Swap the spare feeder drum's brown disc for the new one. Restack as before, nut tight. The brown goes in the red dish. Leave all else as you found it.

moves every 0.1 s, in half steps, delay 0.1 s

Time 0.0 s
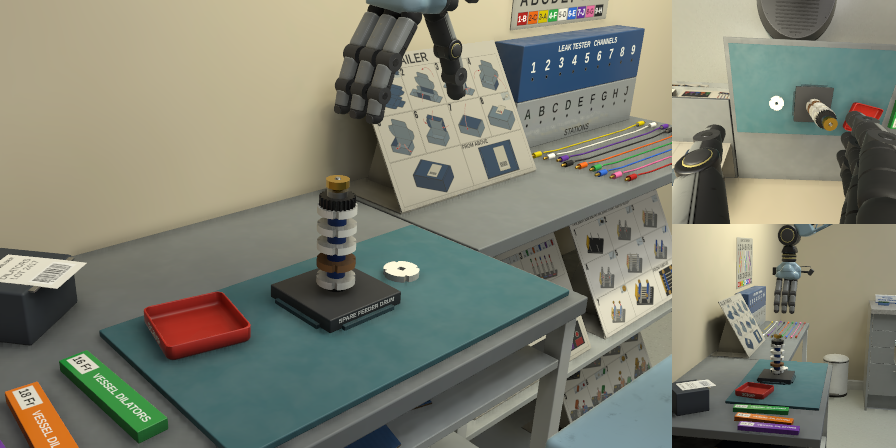C522 R527554491500600500424500435152t500408676i530590678m500590678r470590678e589441404

hold
Ri500503499r500503499
Ri500513494r500513494
Ri500520490r500520490
Ri500528483r500528483
Ri500522485r500522485
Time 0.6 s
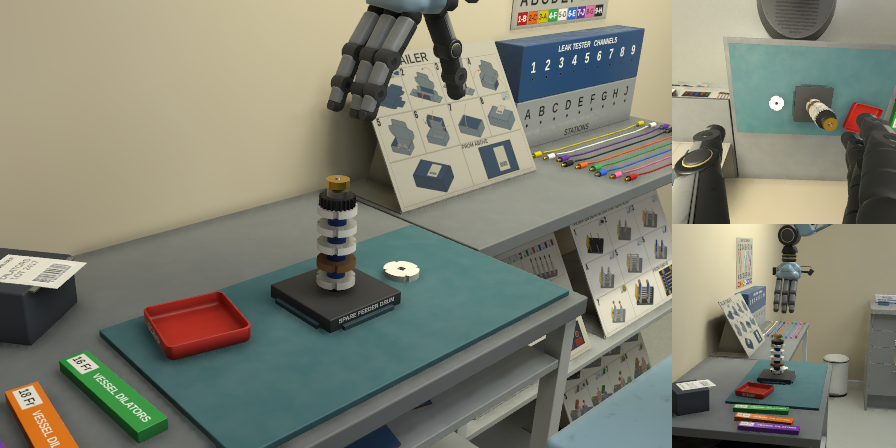C522 R527554491500600500424500435152t500408676i530610668m500590678r470610668e589441404

Ri500512491r500512491
Ri500506495r500506495
Ri500503497r500503497
hold
R496498498500522500500t500504500i500502498m500497500r500502498
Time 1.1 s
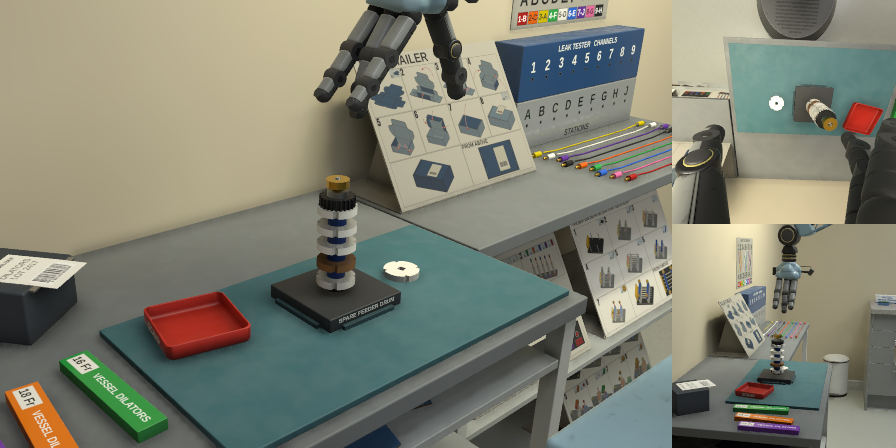C522 R527554491500600500424500435152t500407676i530622660m500590678r470622660e589441404

R492496495500554500500t500507500m500493500
R489496493500576500500t500510500m500490500
R489496493500582500500t500510500m500490500
R487496493500582500500t500510499m500490499
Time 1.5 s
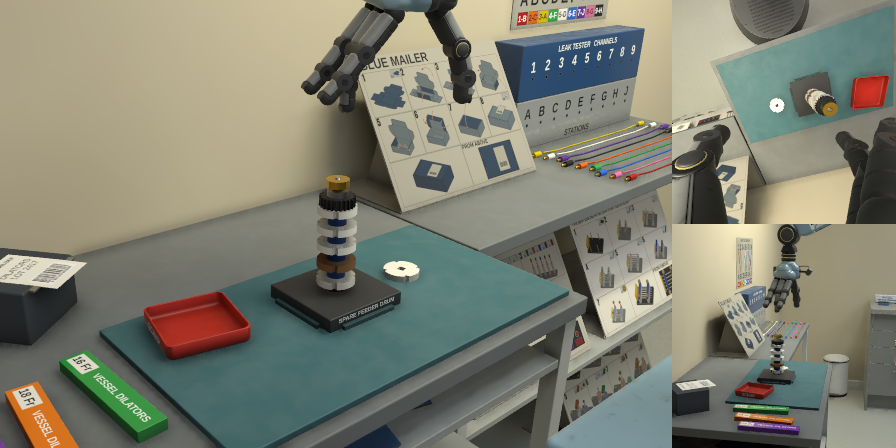C522 R525554490500600500402500478139t500417676i530622660m500579679r470622660e588441403

R485498493500582500500t500508499m500490499
R481502488500582500500t500507500m500489500
R477508486500580500500t500506500m500489500
R473510483500578500500t500507500m500489500
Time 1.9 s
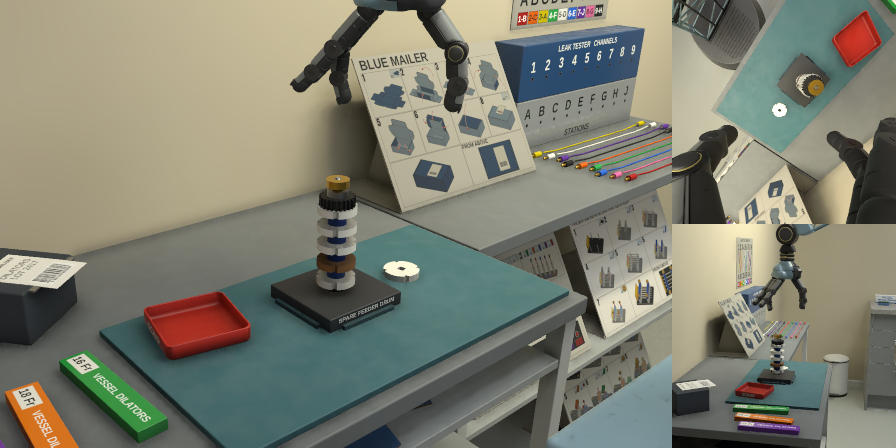C522 R522554488501600500405500531119t500425676i530622660m500568678r470622660e587441403

R471512483500578502500t500507500m500489500
R471512483500578502500t500508500m500489500
R473514483500578500500t500508499m500489500
R473514485500578500500t500509500m500495500
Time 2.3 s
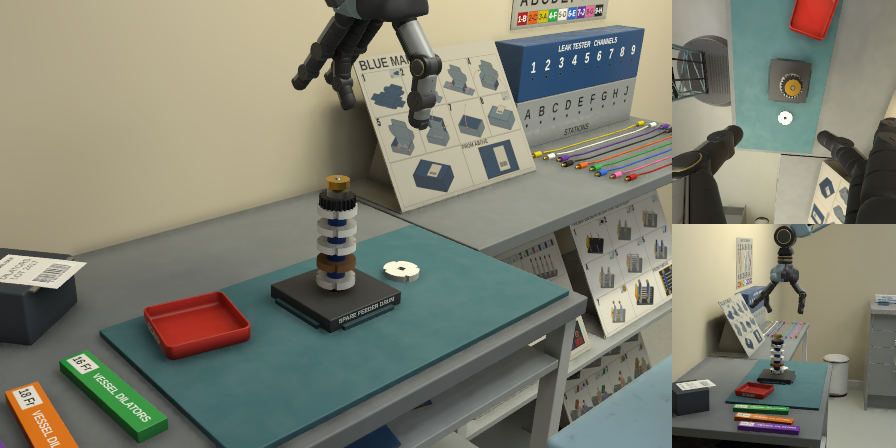C522 R515557484500600500443500582095t500434676i530622660m500553678r470622660e583441403

R473516485500578500500t500509500m500495500
R475516486500578502500t500509500m500496500
R477516488500578502500t500510500
R477516488500578500500t500509500
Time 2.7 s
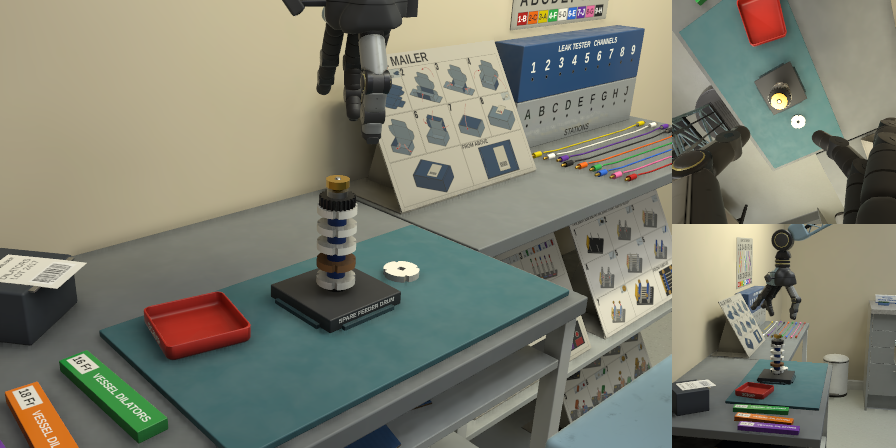C522 R510560481500600500497500600080t500444676i530622660m500548678r470622660e580442403

R479516488500578500500t500508500i500501499m500483498r500501499
R483516490500580500500t500500499i500503497m500499500r500503497
R489514493500582500500t500501500
R489516493500582500500t500501500i500505496r500505496
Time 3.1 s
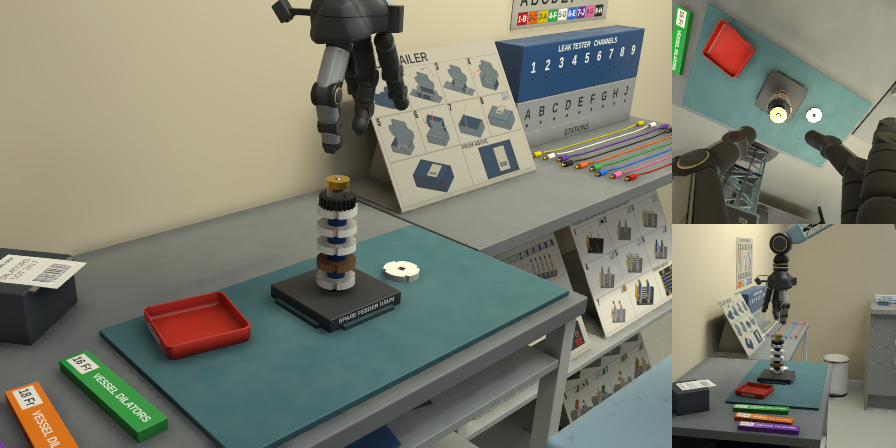C522 R506563479500600500553500585070t500449676i530621660m500543678r470621660e576443403

R489516493500582500500m500504500
R492514495500584500500t500501500i500503497r500503497
R494512497500586500500
R496510498500586500500
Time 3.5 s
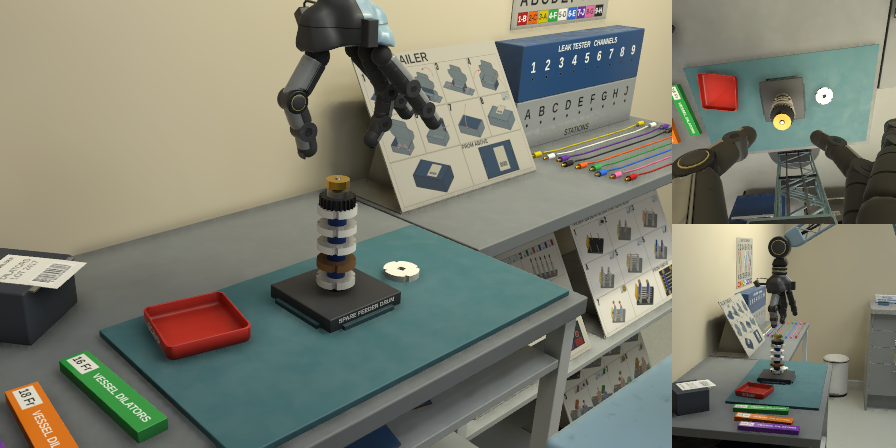C522 R505566478500600500589500545073t500450676i530625657m500547678r470625657e573443402

R496510498500586500500
R498508498500586500500
R500508498500578500500
R500508500500546500500
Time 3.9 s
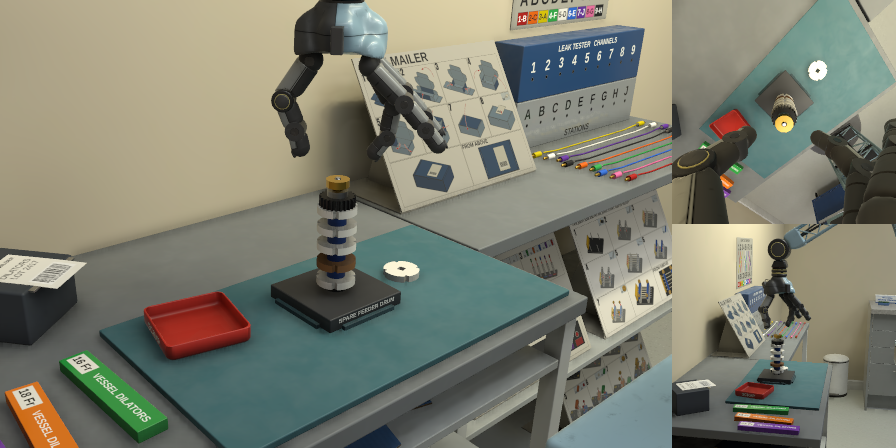C522 R504568478500600500599500484073t500451676i530625657m500547678r470625657e571444401

R500506500500516500500
hold
hold
R500502500
R500520502t500504500m500496500
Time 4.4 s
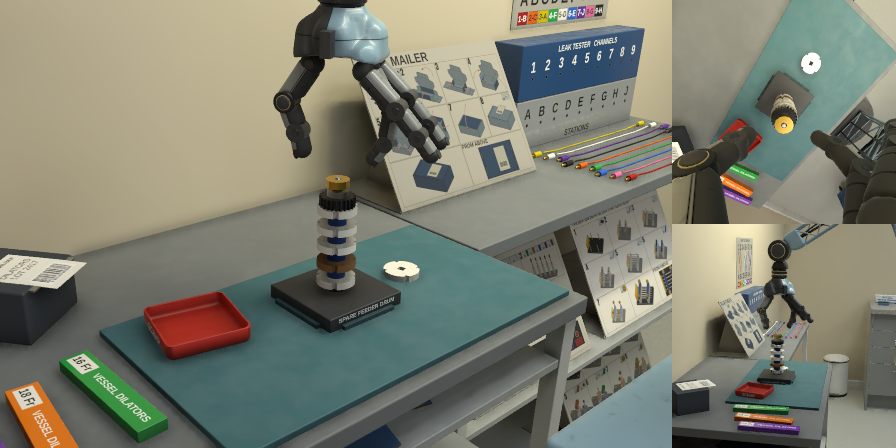C522 R504569478500600500596500471073t500451676i530625657m500547678r470625657e570444401

R500540502t500507500m500493500
R500544502t500510500m500490500
R502536500t500512500m500489500
R504526498t500512500m500488500
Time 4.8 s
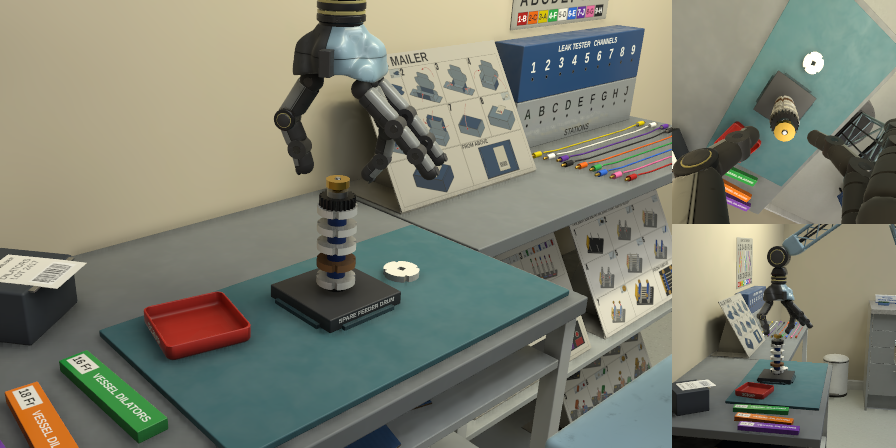C522 R504576478500600500596500471059t500457676i530625657m500539678r470625657e567446404

R502520500t500512500m500488500
Rt500512500m500488500
Rt500512500m500489500
R500498500t500502500m500499500
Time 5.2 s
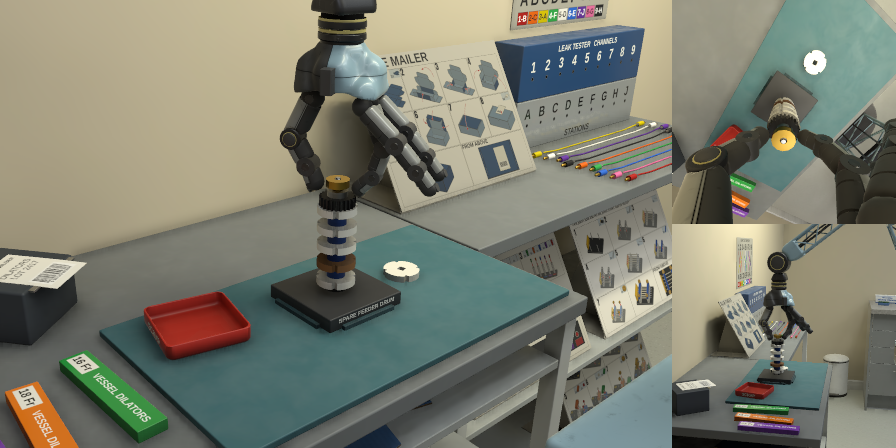C522 R504580478500600500596500471034t500469676i530625657m500527678r470625657e566446405

Rt500508497i500497503m500486495r500497503
Rt500520491i500493506m500469485r500493506
Rt500531485i500493506m500454474r500493506
Ri500492506r500492506
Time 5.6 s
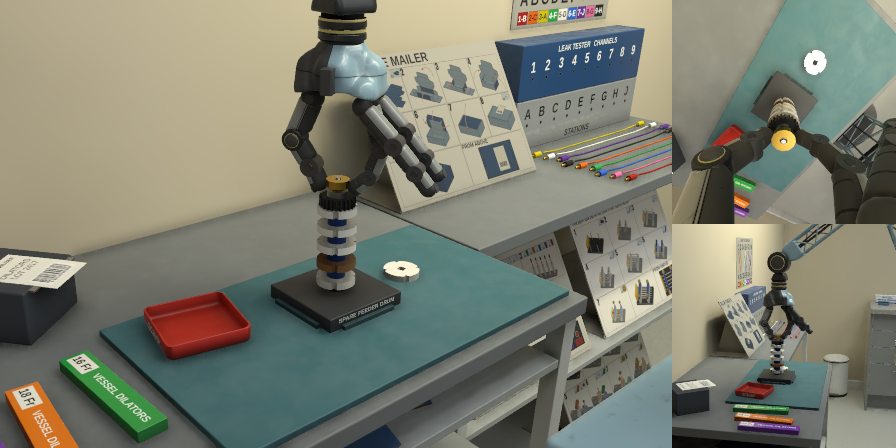C522 R504580478500600500596500471025t500474675i530621660m500523677r470621660e566446405

R500498500500498500500t500531486i500492506m500454475r500492506
R500498500500484500500i500492506r500492506
R500498498500468500500i500492505r500492505
R500498500502452500500i500492505r500492505
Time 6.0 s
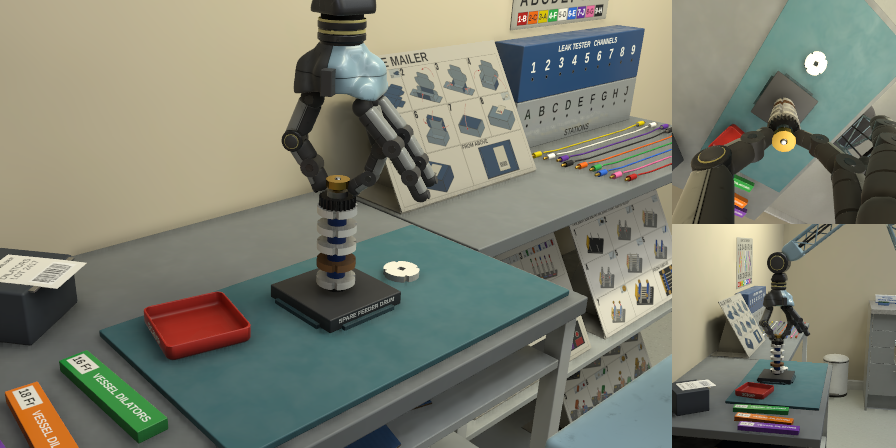C522 R504580478500600500598500478024t500475675i530612667m500522677r470612667e566446405

R500498498502440500500i500492505m500455475r500492505
R500496498500426502500i500492505r500492505
R500498500500416502500i500492504r500492504
R502498500500412500500e519498516
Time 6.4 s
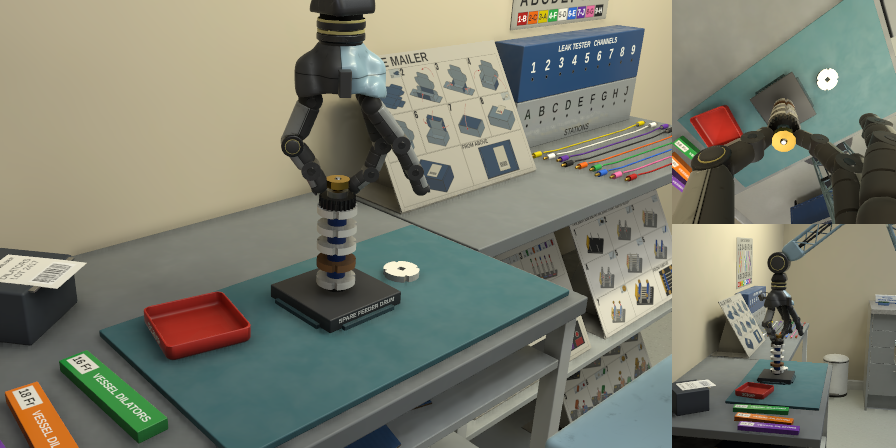C522 R504580478500600500597500525024t500475675i530602673m500522677r470602673e568446407

R502496498500412500500
R502496500500412500500i500496501r500496501
R502496498500412502500
R504496500500412500500
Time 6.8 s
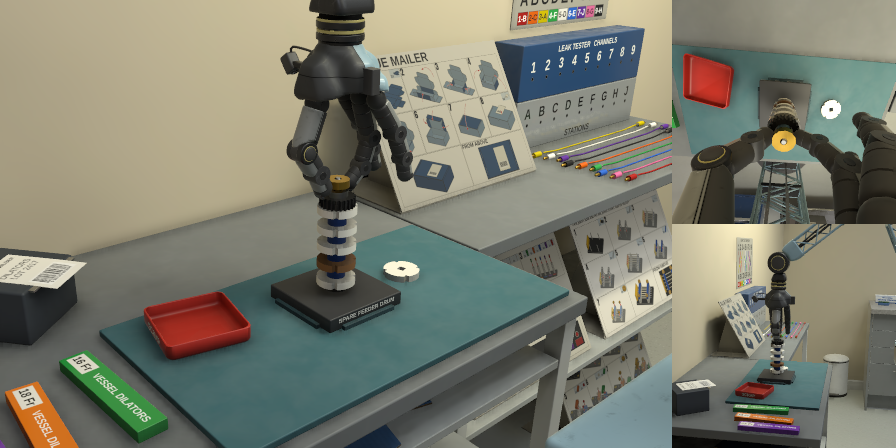C522 R504580478500600500568499573024t500475675i530597675m500522677r470597675e570446409

R504496500500412500500
R504496500500412500500
R504496500500412500500
R504496502500412500500
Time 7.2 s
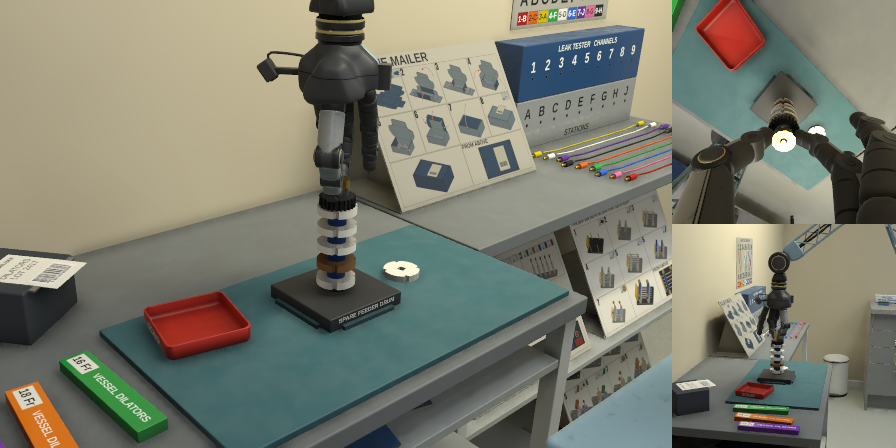C522 R504580478500600501510499599024t500475675i530594676m500522677r470594676e573446411

R504496502498412500500
R504496502498412500500
R504496502500412500500
R504496504500412500500
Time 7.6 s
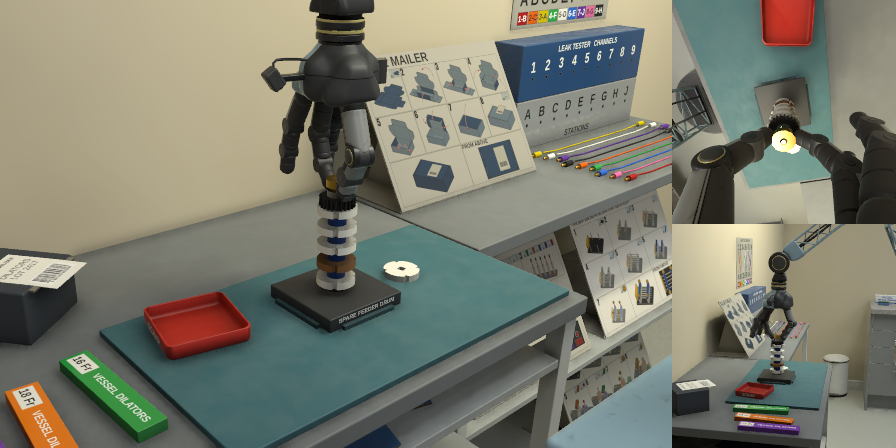C522 R504580478500600500448500585024t500475675i530594676m500522677r470594676e575446414

R504496504500410500500
R504496504500410500500
R504496502500408500500
R502496504500408500500e520504520
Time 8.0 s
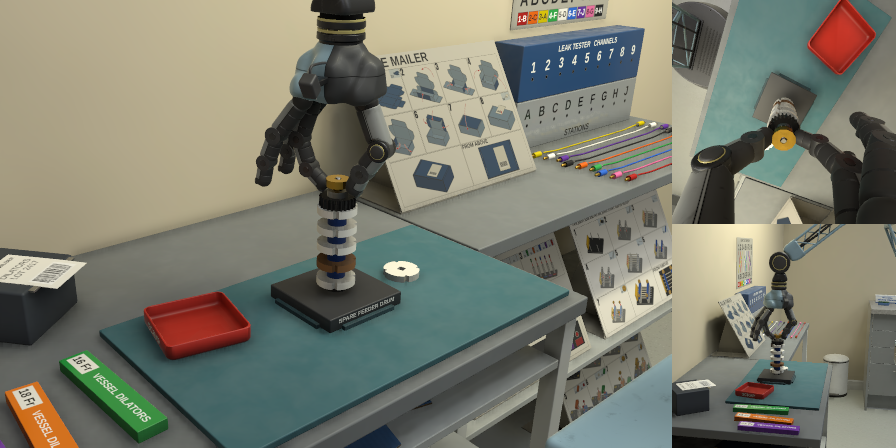C522 R504580478500600500404500528024t500475675i530594676m500522677r470594676e578447417

R502496504500408500500
R502496504500410500500
R502496504500410500500
R502496504500408500500
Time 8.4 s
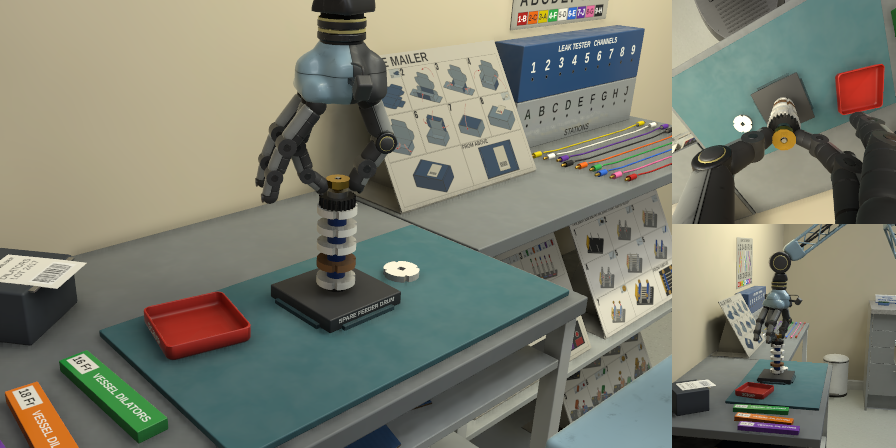C522 R504580478500600500407500462024t500475675i530594676m500522677r470594676e582447421

R502496504500408500500
R502496504502408500500
R502496504502408500500
R502494504500408500500
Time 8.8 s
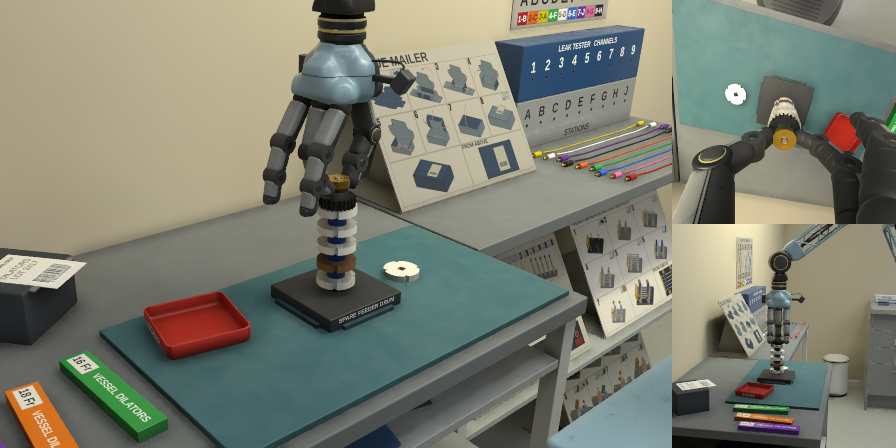C522 R504580478500600500444500417024t500476675i530594676m500523677r470594676e585448423

R502494504500408500500
R502494504502408500500
R502494502502406500500t500528487m500453474
R502494502500428500500
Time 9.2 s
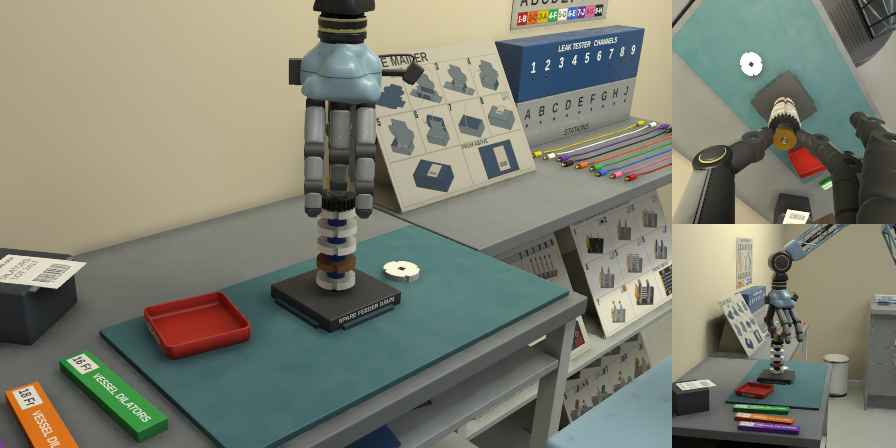C522 R504580478500600500517500402024t500476675i530594676m500523677r470594676e590450429

R502494502500466500500
hold
hold
Rt500521492m500465484
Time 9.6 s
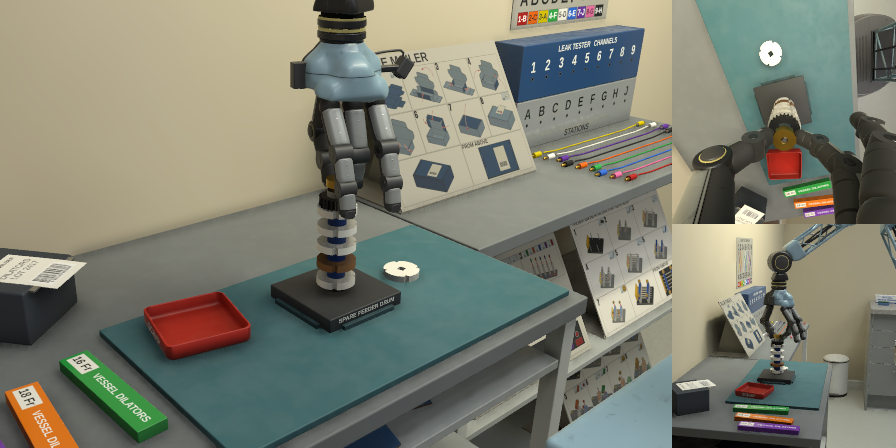C522 R504580478500600500541499409024t500476675i530594676m500523677r470594676e591451431

R502492502t500506498m500489497
Rt500499500m500500501
R502494502502506500500m500500499
R502496502500512500500t500499500m500500499
R500500500500524500500m500499499
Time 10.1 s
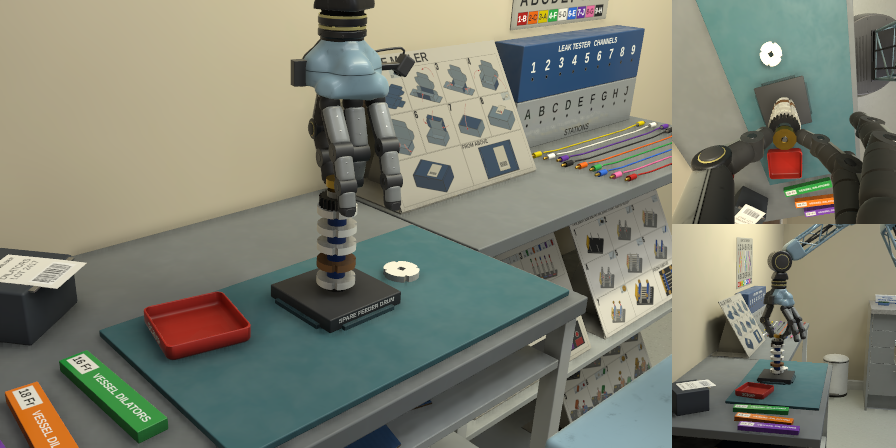C522 R504579478500600500538500408029t500474675i530594676m500526679r470594676e591450430

R500502502500550500500t500497499i500502499m500502499r500502499
R500500500500578500500
R498498500500592500500t500498500
R500500500500594500500
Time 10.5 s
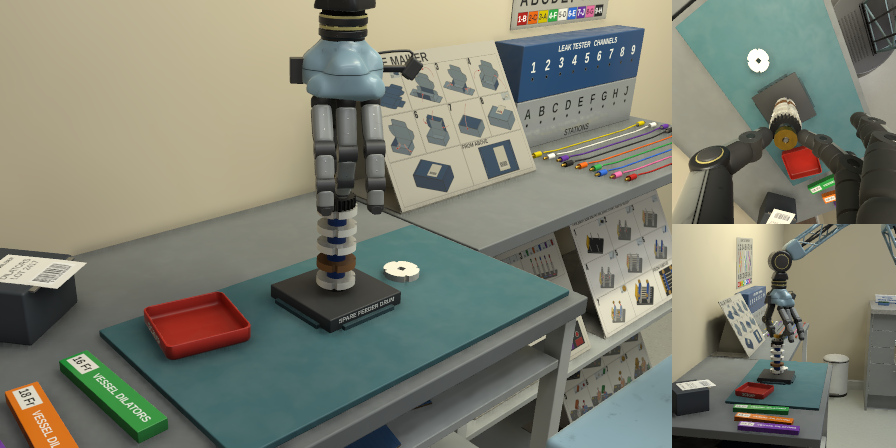C522 R504579478500600500497500400033t500472675i530595675m500528678r470595675e587449426

R500500500500592500500
R500500498500592500500m500499500
R500500500500592500500e487496487
R500500500500592500500i500510495r500510495
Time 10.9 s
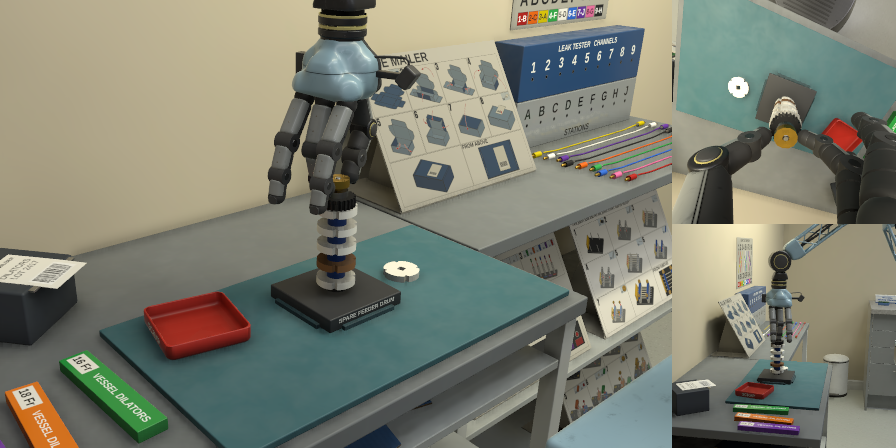C522 R504579478500600500441500419034t500471675i530596675m500528677r470596675e584448422

R502500500500590500500t500499500i500517491m500500501r500517491
R500500498500588500500i500517490r500517490
R500500498500588500500
R500500500500588500500i500509494r500509494
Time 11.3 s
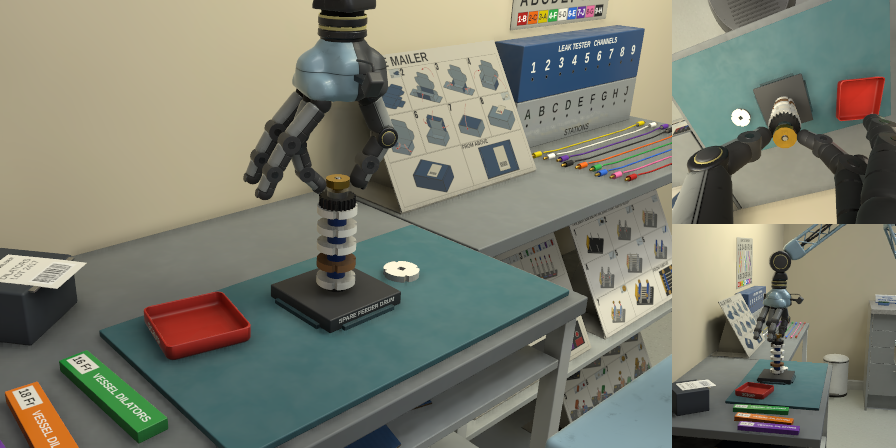C522 R504579478500600500402500481034t500471675i530612666m500528678r470612666e580447418

R500500500498590500500t500499501i500508494r500508494
R500500500500590500500i500508494m500501500r500508494
R500500500500588500500i500506495r500506495
R500500500500588500500
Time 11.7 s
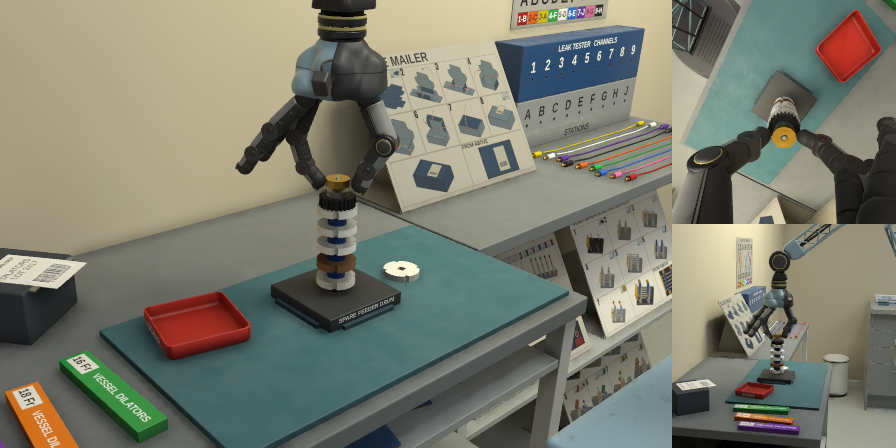C522 R504579478500600500411500545035t500469676i530622659m500528678r470622660e577446415

R500498500500588500500
R500500500500588500500
R500500498500588500500
R500500500500590500500
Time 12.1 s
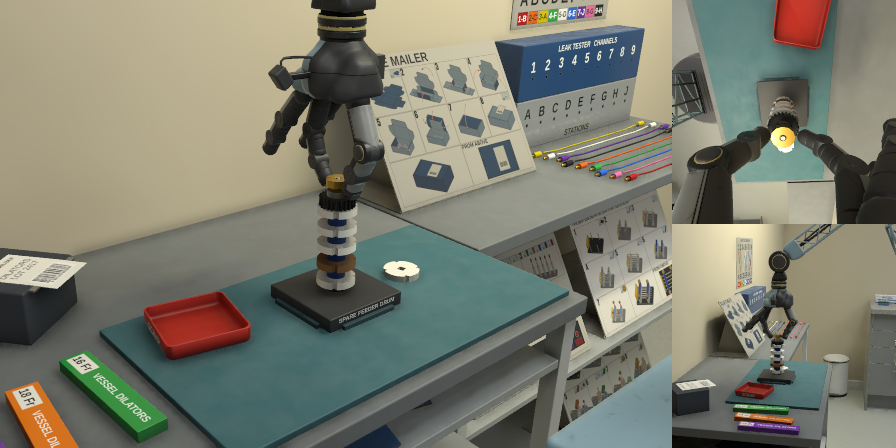C522 R504579478500600500449500586036t500469676i530624657m500529678r470624657e575446413

R500500500500590500500
R500500500500588500500
R500500500500588500500
R500500500500588500500
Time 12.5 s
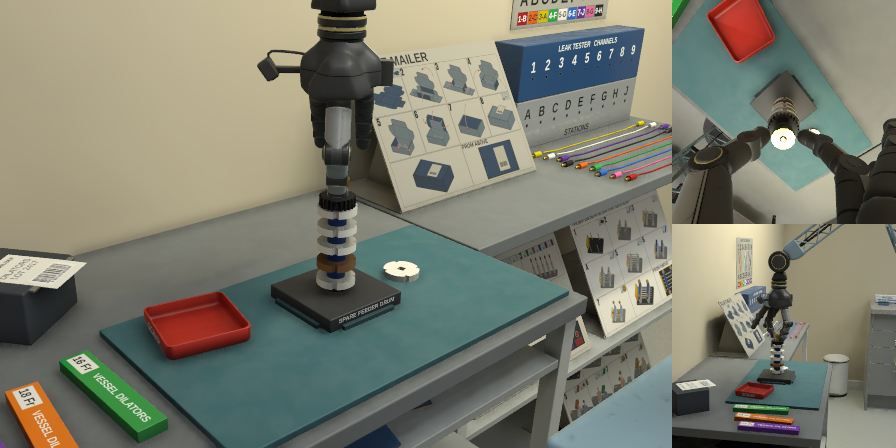C522 R504579478500600500512500599036t500469676i530624657m500529678r470624657e573446411

R500500500500588500500
R500500500500588500500
R500500500500590500500
R500500500500590500500e493500493
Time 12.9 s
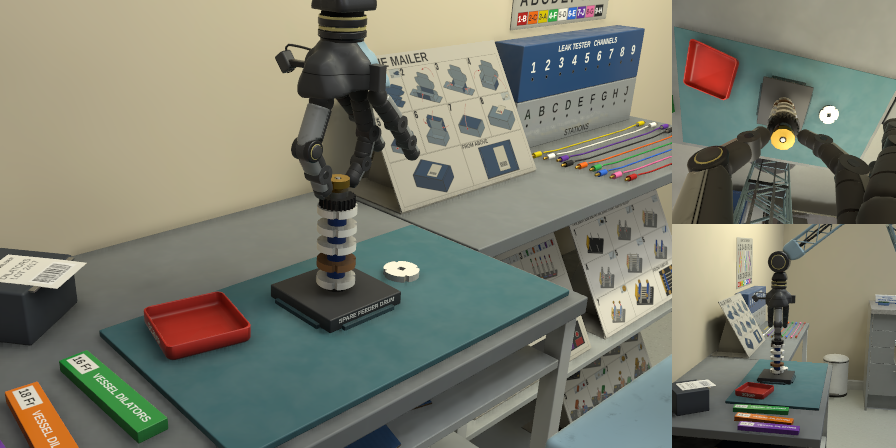C522 R504579478500600500576500565036t500469676i530624657m500529678r470624657e569446407

R500500500500588500500
R502500500500588500500
R500500500500588500500
R500500500500586498500
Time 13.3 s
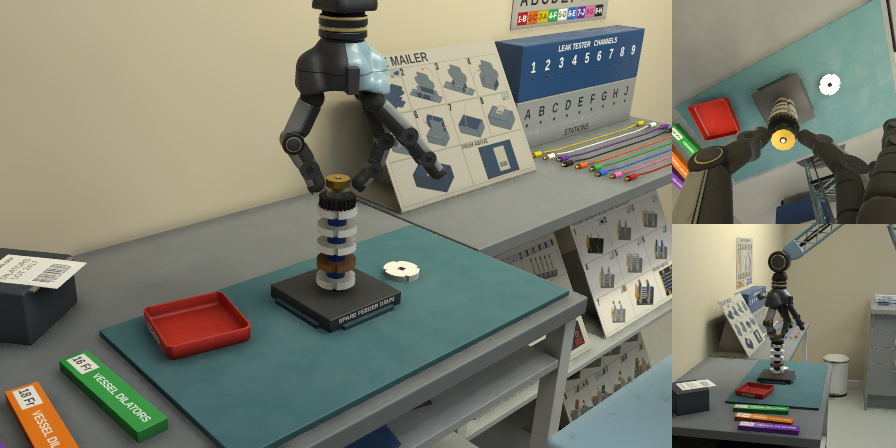C522 R504579478500600500599500513036t500469676i530624657m500529678r470624657e568446406

R500500500500560498500
R500500500500524500500
hold
R502500502500500500500
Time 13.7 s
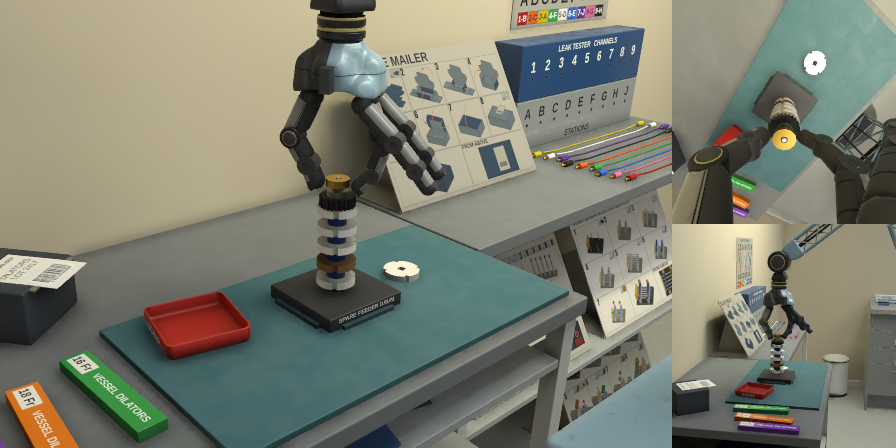C522 R504579478500600500596500471036t500469676i530624657m500529678r470624657e566446404

R500500500
hold
Rt500502500m500498500
Rt500505500m500495500
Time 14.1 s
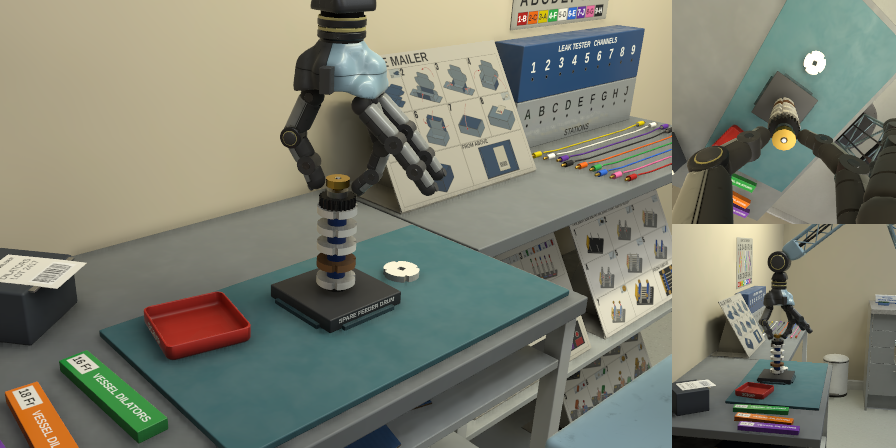C522 R504579478500600500596500470036t500469676i530624657m500529678r470624657e566446404

R500502500t500508500m500491500
Rt500505500m500494500
R500498500t500502499m500496498
Rt500509496i500496503m500485494r500496503
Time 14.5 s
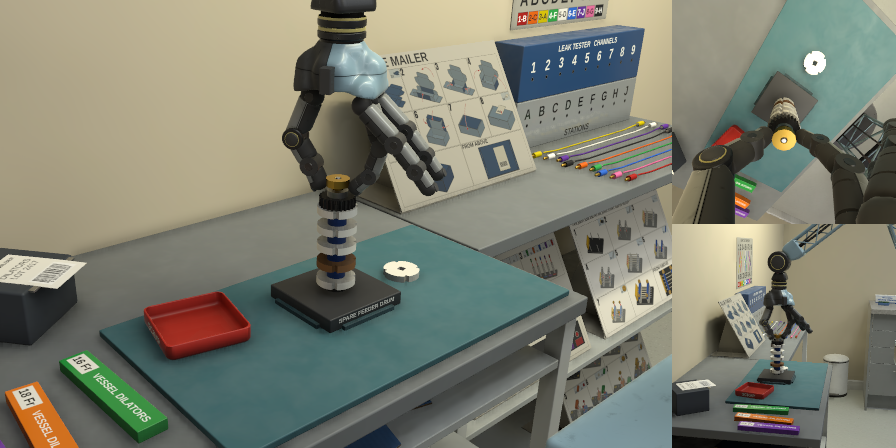C522 R504579478500600500596500471028t500473677i530624657m500525679r470624657e566446404

R500500500500498500500t500516493i500493506m500475489r500493506
R500500500500470500500t500519492i500492506m500471487r500492506
R500498500500434500500i500492506r500492506
R502496500500414500500t500518493i500492506r500492506
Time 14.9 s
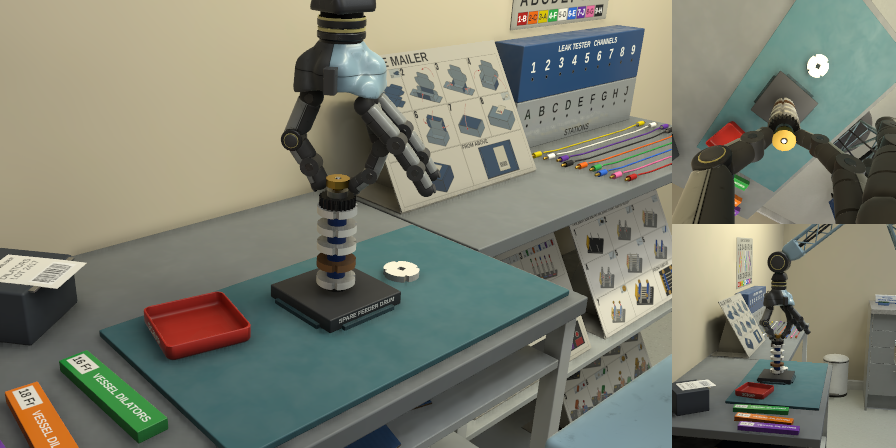C522 R504579478500600500600500493025t500475675i530616664m500523677r470616664e567446405

R502496500500410500500i500492505r500492505
R502496498500408500500i500492505r500492505
R502496498500408502500i500492505r500492505
R502496498500408502500i500492505r500492505
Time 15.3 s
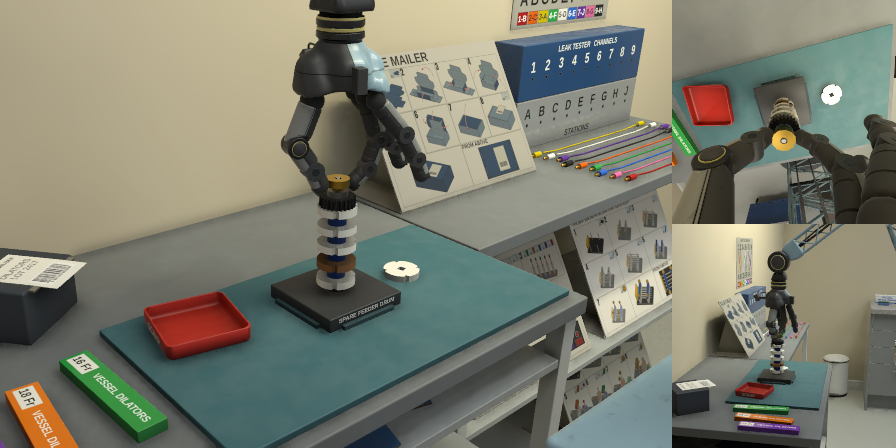C522 R504579478500600500587500549025t500474675i530607669m500523677r470607669e569446407

R502496500500410500500i500492505r500492505
R504496500500410500500i500491504r500492504
R504496500500410500500
R504496500500408500500
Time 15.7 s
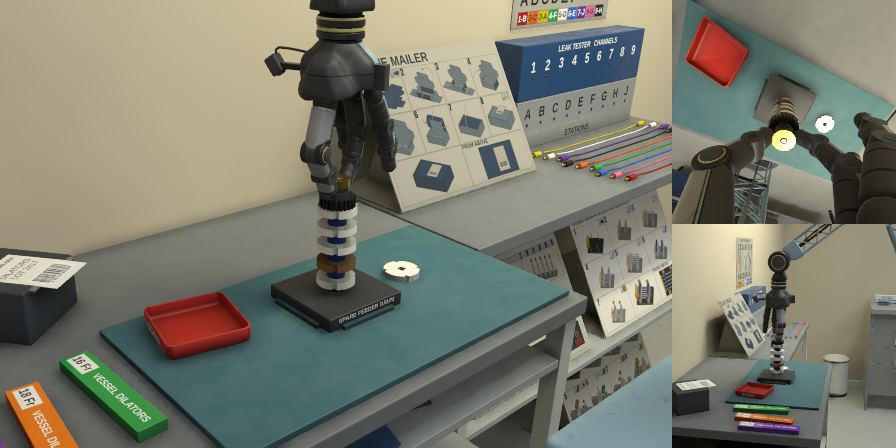C522 R504579478500600500538500592025t500474675i530597675m500523677r470598675e571446409

R504496500500408500500t500519493i500499501m500472489r500497501e519500516
R504496502500410500500
R504496502500410500500
R504496502500410500500
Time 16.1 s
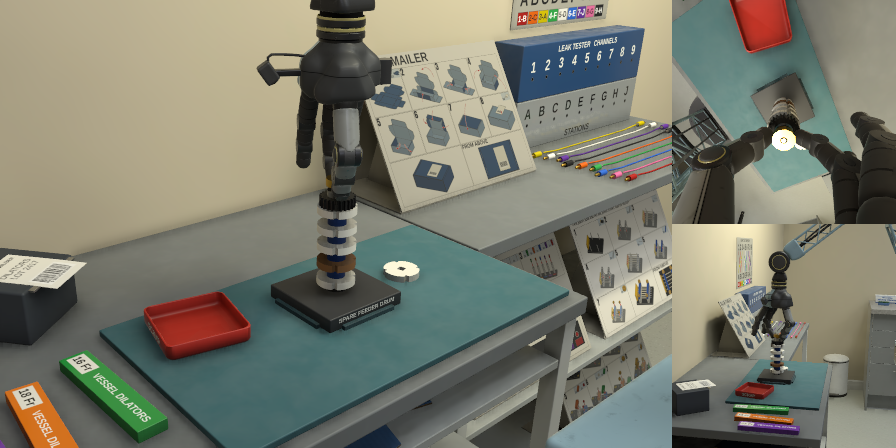C522 R504579478500600500465500594025t500474675i530595676m500523678r470594676e575446413

R504496502500410500500
R504496502500408500500
R504496502500408500500
R504496504500410500500
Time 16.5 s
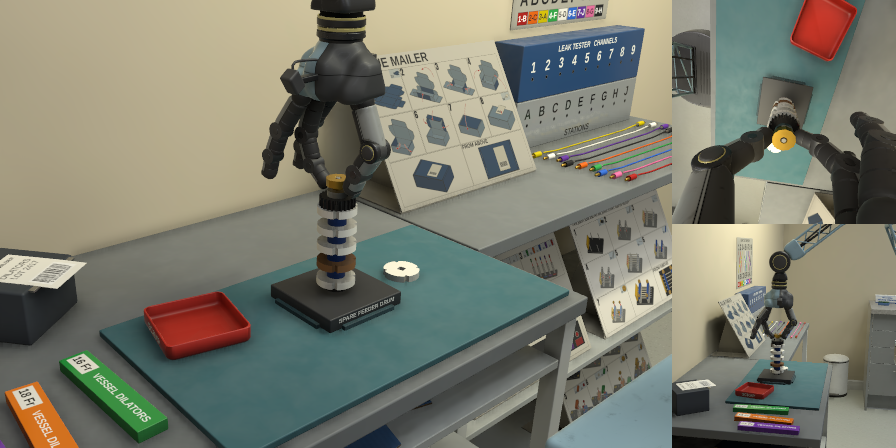C522 R504579478500600500414500551025t500474675i530595676m500523678r470594676e577446415

R504496504500410500500
R502496504500410500500
R502496504500410500500
R502496502500408500500
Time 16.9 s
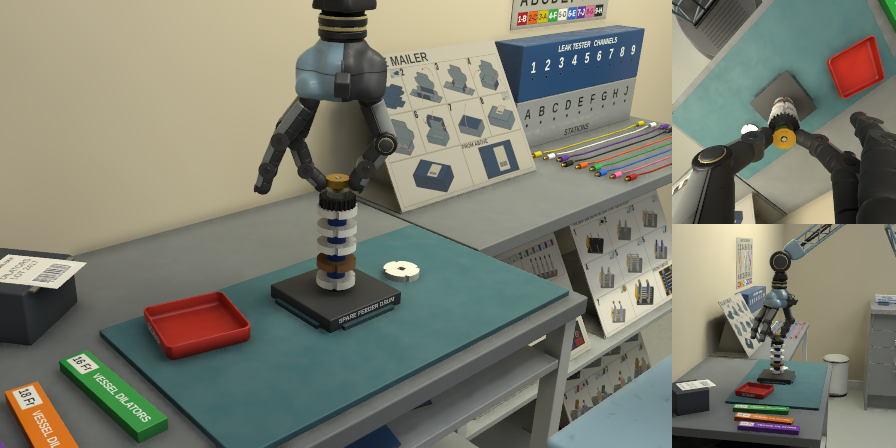C522 R504579478500600500401500488025t500475675i530595676m500523678r470594676e580447418

R502496502500408500500
R502496502500410500500
R502496502502410500500e520506520
R502496502502410500500
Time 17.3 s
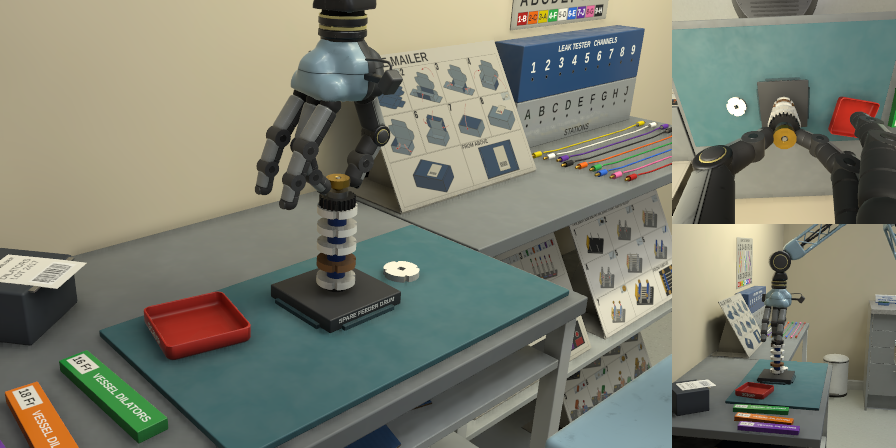C522 R504579478500600500424500435025t500476675i530595676m500524678r470594676e583447420

R502496502500408500500
R502496502500408500500t500517494m500470487
R502496502502406500500
R502496500502406500500
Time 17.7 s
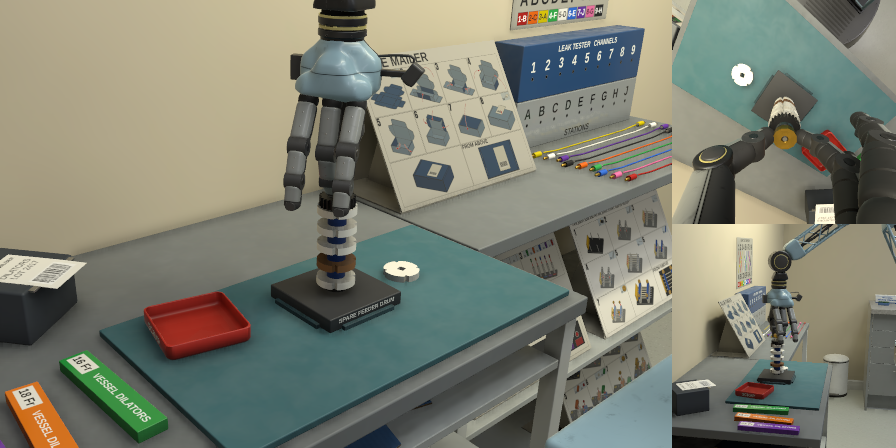C522 R504579478500600500490500401025t500476675i530595676m500524678r470594676e588449426

R502496502502406500500
R502496502500426500500
R502496502500462500500
hold
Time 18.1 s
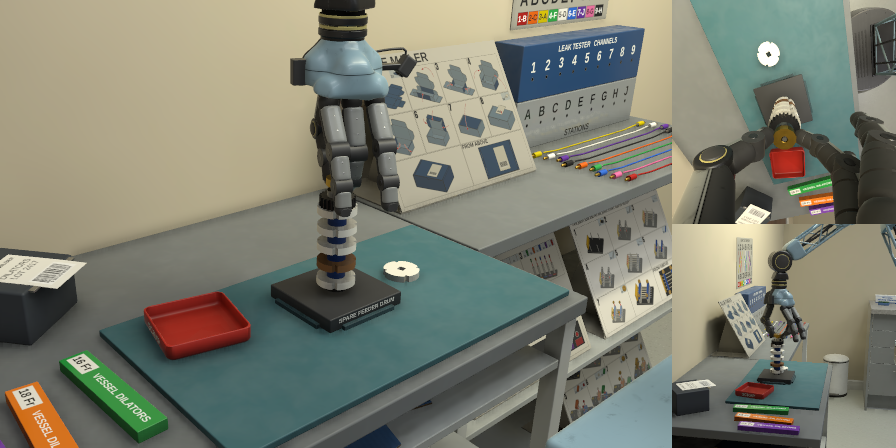C522 R504579478500600500540500408025t500476675i530595676m500524678r470594676e591450430

hold
R502496502t500513495m500477491
R502494502t500504499m500492498
Rt500499500m500501500
R502496502500506500500
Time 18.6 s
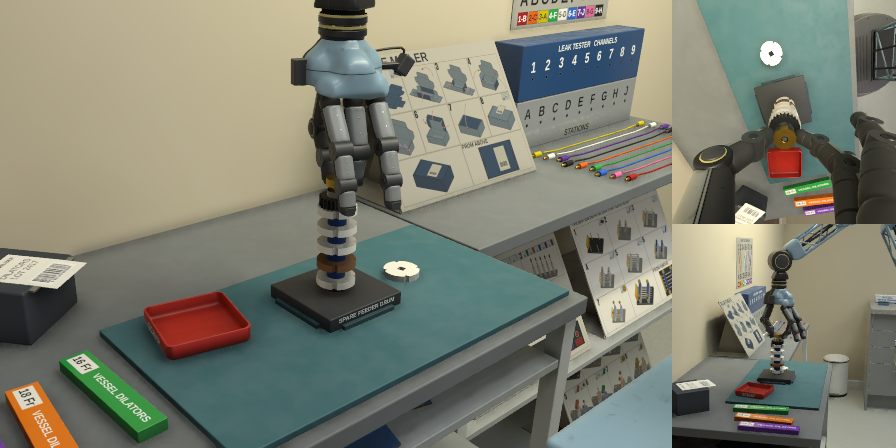C522 R504579478500600500541500409027t500475676i530595676m500525679r470594676e591450430

R502498500500514500500t500499500
R500500500500524500500t500499500m500500499
R500500500500550500500t500497500m500502500
R500500500500576500500t500496500m500503500
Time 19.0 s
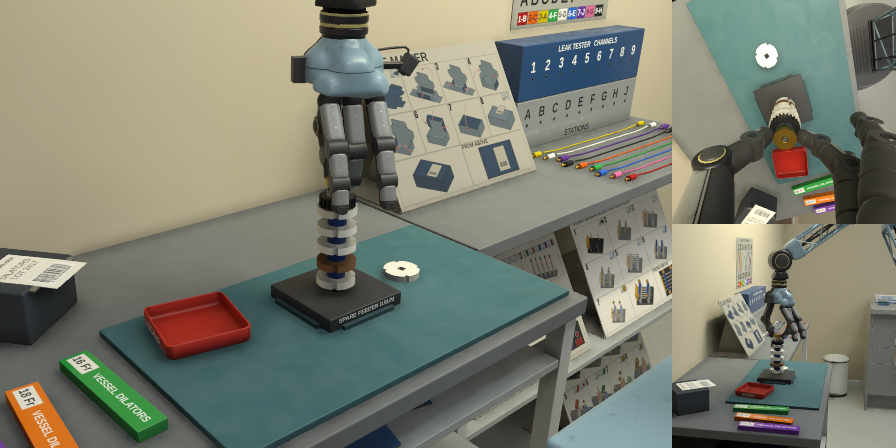C522 R504579478500600500528500404030t500473676i530595676m500527679r470594676e591450429

R498500498500590500500m500503500
R500500498500594498500m500501499
R500500500500594500500i500514492r500514493
R500498500500592500500i500517491m500499500r500517491
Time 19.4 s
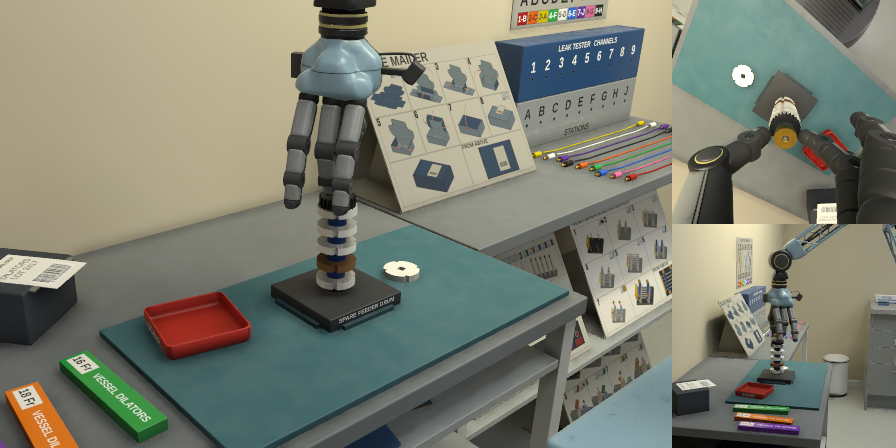C522 R504579478500600500463500407036t500470676i530595676m500529678r470595676e586448424

R502500500500592500500i500517490r500521488
R500500500498592500500i500516489r500517488
R500500500500590500500i500512490r500513490
R500500500500590500500i500510492r500506495
